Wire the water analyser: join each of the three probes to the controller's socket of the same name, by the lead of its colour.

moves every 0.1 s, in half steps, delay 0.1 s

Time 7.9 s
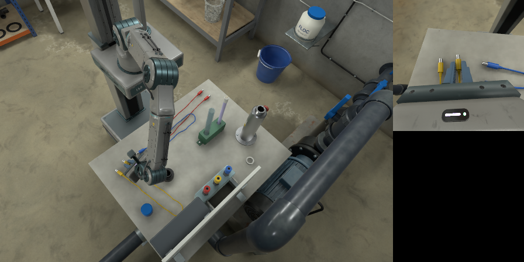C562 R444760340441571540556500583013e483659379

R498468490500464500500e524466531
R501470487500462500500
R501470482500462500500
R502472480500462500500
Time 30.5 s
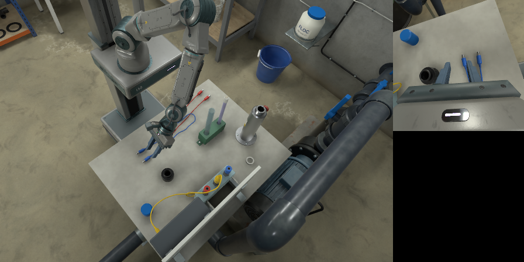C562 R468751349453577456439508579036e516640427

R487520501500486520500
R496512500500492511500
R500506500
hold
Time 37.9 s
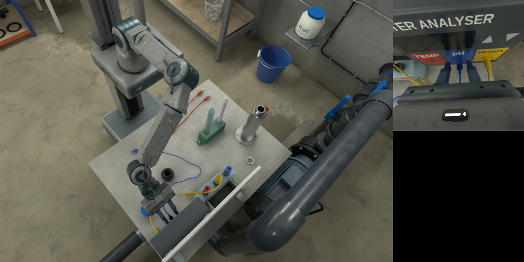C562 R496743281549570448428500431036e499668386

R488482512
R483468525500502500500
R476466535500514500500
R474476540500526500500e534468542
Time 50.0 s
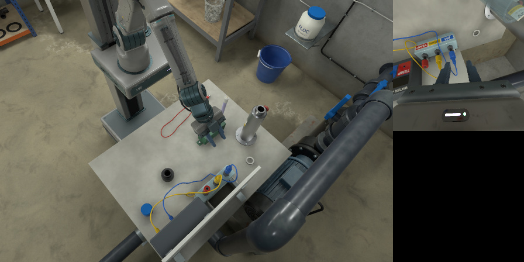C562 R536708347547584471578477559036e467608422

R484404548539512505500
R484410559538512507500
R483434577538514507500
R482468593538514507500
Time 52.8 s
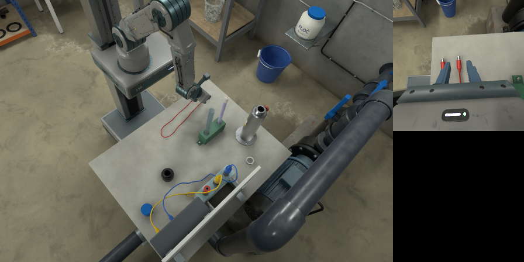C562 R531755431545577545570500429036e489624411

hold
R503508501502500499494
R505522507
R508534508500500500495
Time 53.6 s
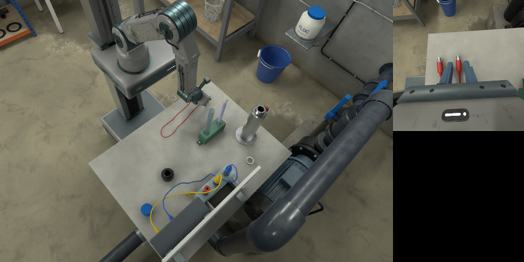C562 R533764433545577545571500429025e494631407

hold
hold
hold
R500500500500500500475
hold
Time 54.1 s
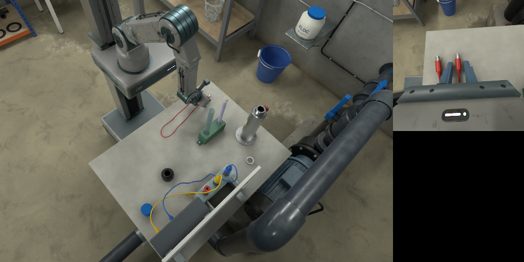C562 R533766433545577545571500429025e496633406

hold
hold
hold
hold
R500476500
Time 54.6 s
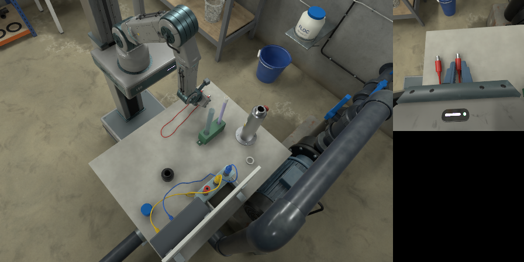C562 R533766433545577545571500429012e496633406

R499450498500504500500
R496426486500514500500
R495416467500526500500
R487420440500532500500
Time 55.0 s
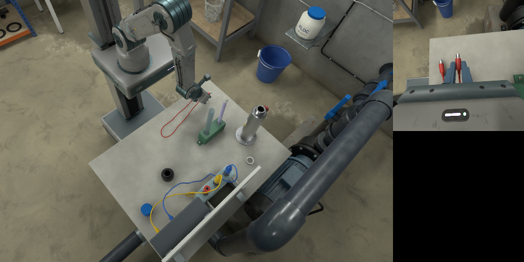C562 R532753430550577541563500423012e487621413

R479434417500534500500
R474454400502534499500
R471470393500534500500
R469480389500534500500
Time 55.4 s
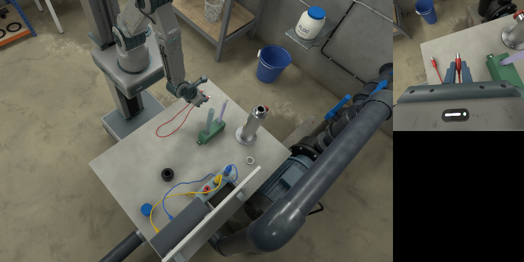C562 R527742410558577528543500410012e475613416

R468486387500534500500
R468488387500534500500
R468488387500534500500
R468488387498534501500
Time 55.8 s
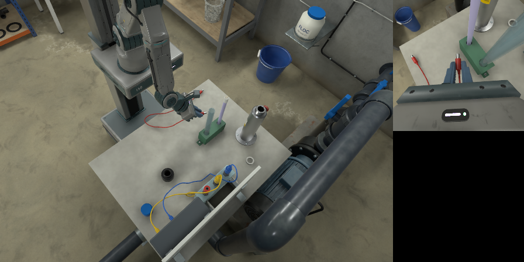C562 R521739387563576513520501402012e469613412

R468488387498534501500
R468490387498534501500
R467490388500534500500
R467488388500536500500
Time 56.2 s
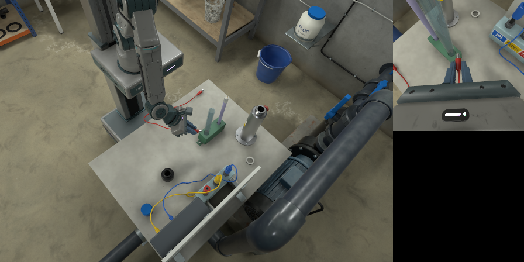C562 R514737364564577498496500400012e466615408

R467486388500536500500
R467488388498534501500
R464490387498534501500
R464488387498534501500
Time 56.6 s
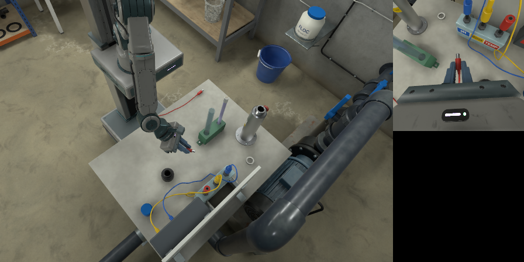C562 R507734340561577482471500404012e465618403

R465488389500534500500
R468488387500536500500
R470492386498536501500e513530470
R478496385498534501500e519536468
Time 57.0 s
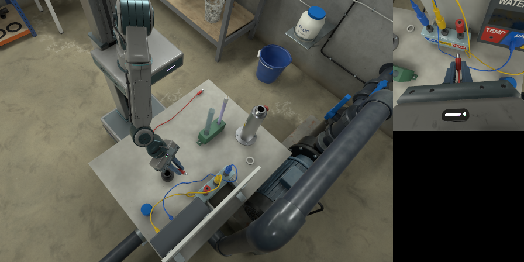C562 R500732317555577467448501414012e466623397

R492504390498534501500e524544465
R512530412498534501500
R526556439498530501500
R525560467497520499500
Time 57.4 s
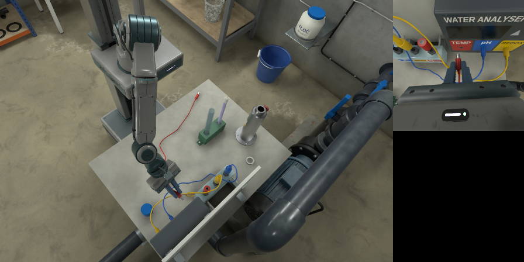C562 R501737299546577456430500428012e472633390

R513548485499510498500
R504526498500504500500
R501510502
hold
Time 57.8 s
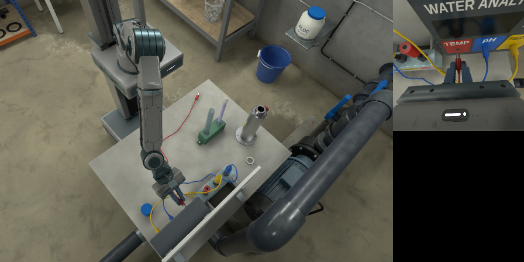C562 R503744297544577453427500432012e473637387

hold
R504498494
R510496487500502500500
R513496484
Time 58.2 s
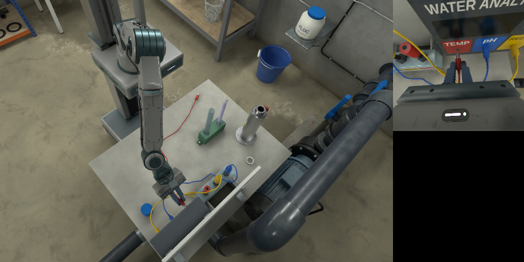C562 R504744295544577453427500432012e473638387

R514498483
R514500483
R516500482
R514502483
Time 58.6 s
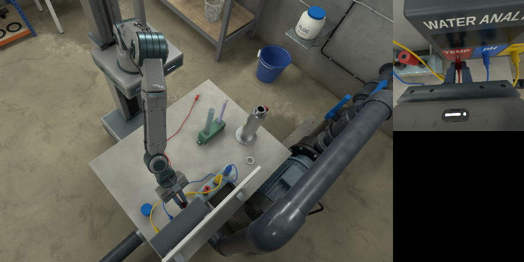C562 R506743293543577453426500432012e475640386

R514502483
R513504485
hold
R510502489
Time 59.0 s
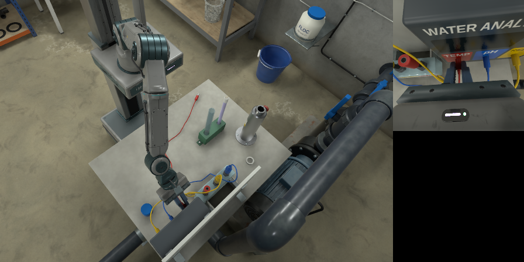C562 R507743292543577453426500432012e476641386

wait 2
R505502496
R499500503
hold
R499500503
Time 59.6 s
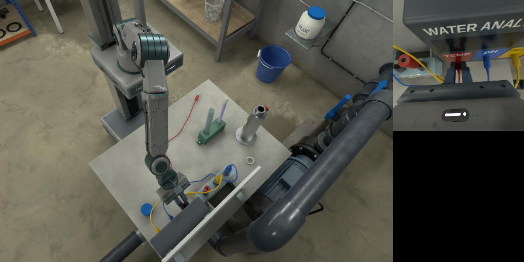C562 R507743292543577453426500433012e475640386

R499500503
hold
R499500503500500500524
hold
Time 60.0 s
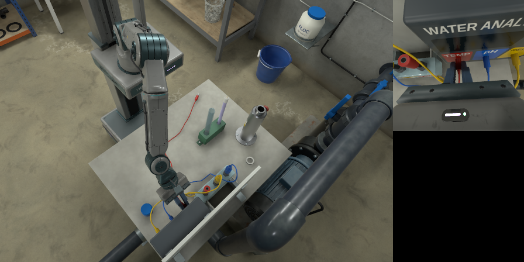C562 R507743292543577452426500433013e475640386

hold
hold
R499496503
R491480515
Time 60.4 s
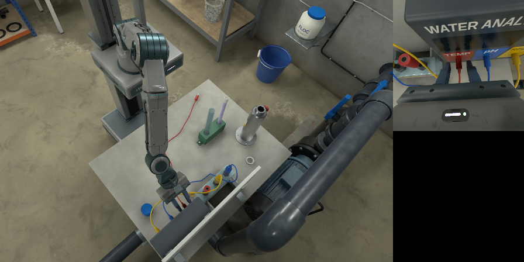C562 R507743292543577452426500433036e475640386

R485464531500496500500
R486462554499486498500
R494472577501472497500
R504484590501464497500
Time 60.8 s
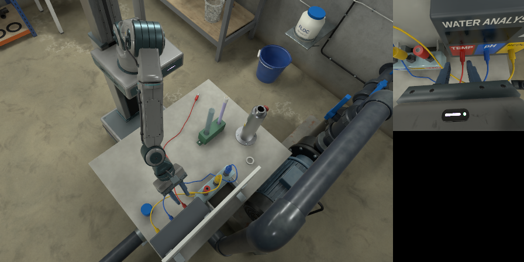C562 R504737300547576455431500428036e472634390

R511494596501460497500
R514502597501458497500
R515506596501458497500e494482516
R517508595501460497500
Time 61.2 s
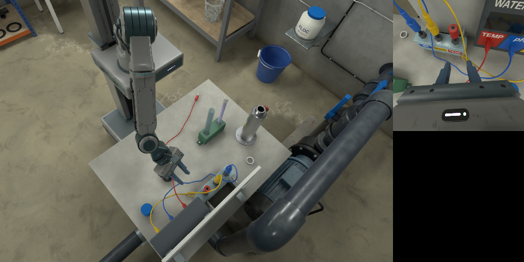C562 R506736322560575472456501410036e467625396

R518510597502460499500
R515510596502458499500
R515512594501458497500
R515512594501460497500
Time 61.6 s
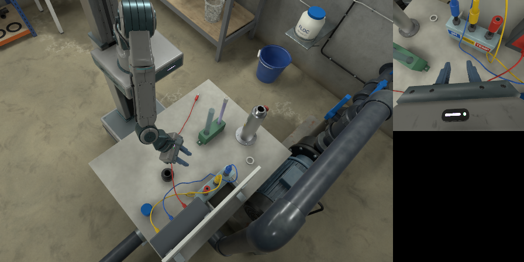C562 R510738342566575490484501401036e466623398

R515510596501460497500
R514510597502460499500
R513512595502460499500
R513512595501460497500
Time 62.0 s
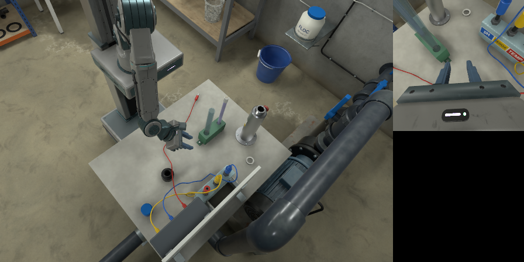C562 R513741361566574510512502401036e467621400

R513510595503460497500
R510510594501460497500
R512510593501460497500
R511510596501460497500
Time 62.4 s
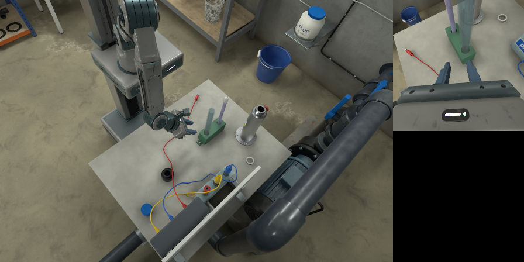C562 R515743381562573528540502408036e469621401

R510510594502460499500
R509510592502460499500
R509510592501460497500
R508510593501460497500
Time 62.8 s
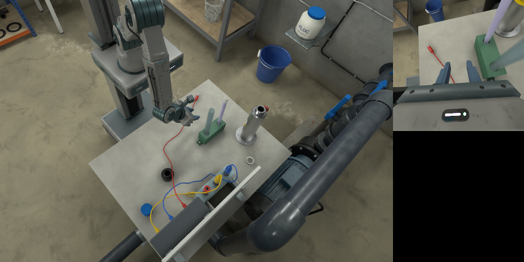C562 R517745400553572546564502423036e473621403

R508512594499460498500
R508514593500460500500
R509516590502460499500
R506522585501460497500
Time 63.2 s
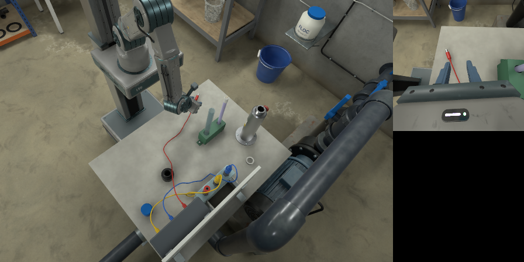C562 R519748420538571559583501445036e480622406

R505528576501464497500
R503530551502472499500
R501530523500480500500
R501518506
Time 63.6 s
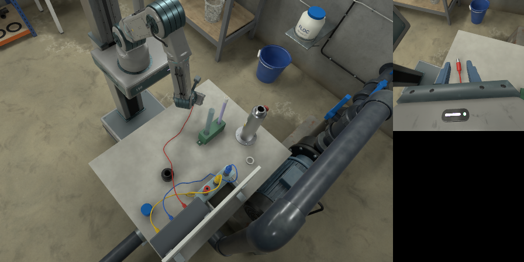C562 R519754431526571566593500464036e487627405

R498506501
hold
hold
R503516503500500500493
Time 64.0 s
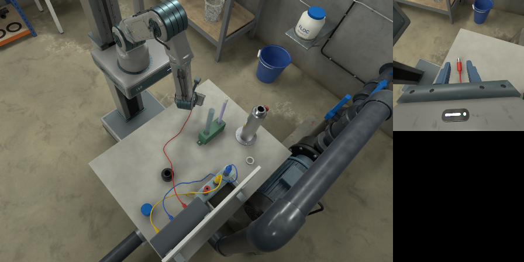C562 R519755431525571566594500465036e488628405

R504532509500500500489
R504540509
R502536506
R501530502
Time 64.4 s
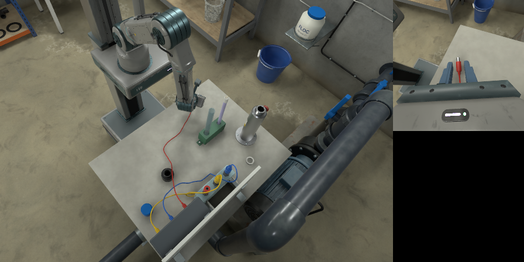C562 R520762433525571566594500465025e491634401

R500526500
R500516500
hold
hold
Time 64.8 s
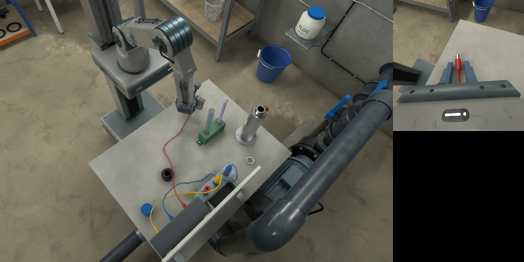C562 R520766433525571566594500465025e492637398

R500500500500498500475
hold
R500500500500500500500
hold
hold
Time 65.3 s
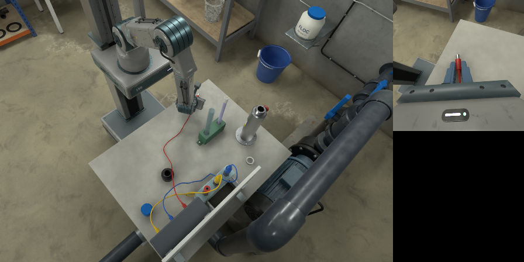C562 R520766433524571566594500465013e492637399

hold
R500476500
R500452500497498499500
R499424498486492497500
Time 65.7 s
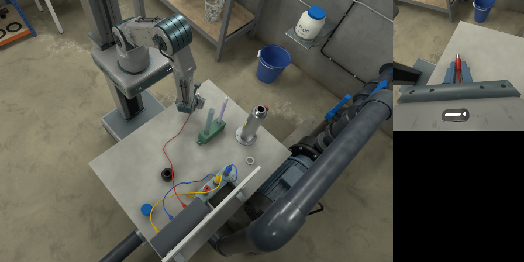C562 R520761432525571566594500465012e490633401

R498410494476486495500
R497398488471484493500
R495398478469484494500
R492402462469484494500
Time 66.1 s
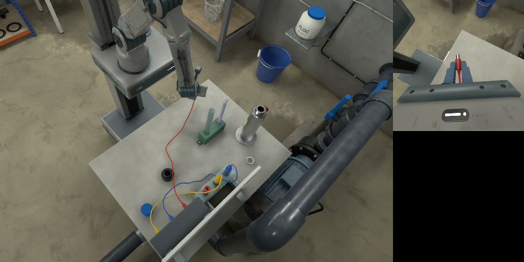C562 R519741430522582553597490476012e479613422

R491408445469482494500
R489422424469482494500
R487436410470482496500
R486454397468484496500
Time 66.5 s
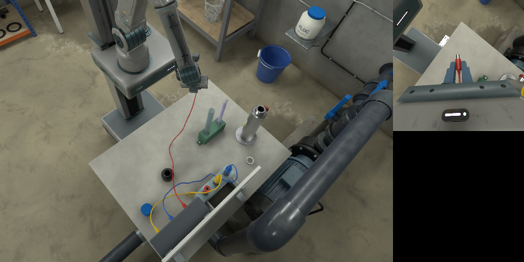C562 R518726418520590538598482490012e469604433

R484466389467484495500
R483476385468482492500
R483480385469482494500
R485484385467484495500
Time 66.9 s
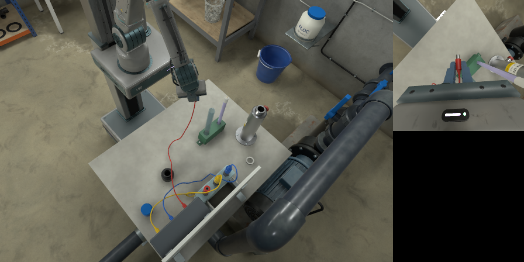C562 R514718392521596518597477508012e464602435

R485482385467484495500
R482480383466484493500
R482480383466482493500
R485482385469482494500
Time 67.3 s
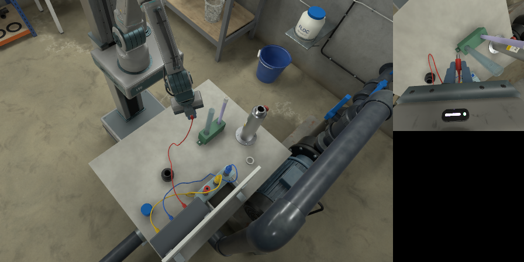C562 R511715371524597500594477523012e463603432

R487482386469484494500
R491480384466484493500
R495480384466484493500
R506484384467484495500
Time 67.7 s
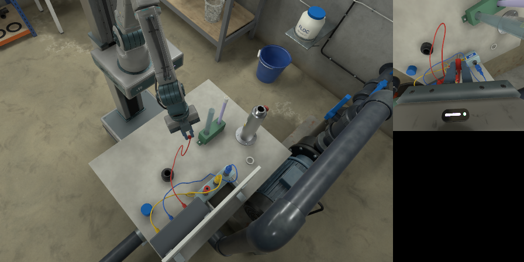C562 R509710344530593479589480542012e462606423

R518488385469484494500
R535492391466482493500
R549496396466482493500
R563508405466482493500
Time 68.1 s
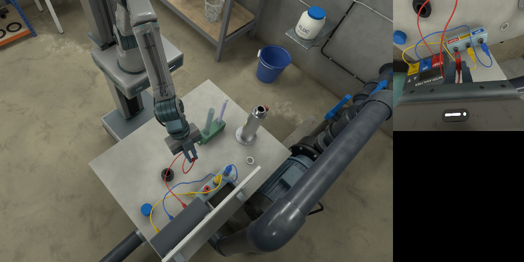C562 R513708324537586465583487554012e462610415

R571524417468484492500
R560550437468484492500
R543570459471484493500
R522566481481490495500
